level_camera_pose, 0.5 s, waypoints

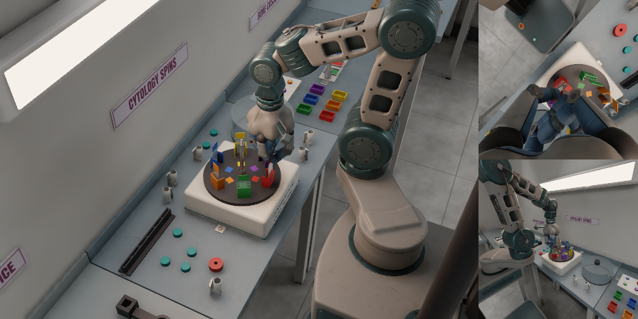R 66 874 914, 4 100 -1, -89 4 45, 0, tips 0 -8 157, -23 0 96, 0 8 156, 16 0 128. Base. Camera 1055, -1 69 72, 100 1 0
R517719478504600499411504545000t500500500i500500500m500500500r500500500 B500500500

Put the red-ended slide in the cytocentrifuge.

R517724478504600499411504545000t500504498i499500501m500492496r503500497
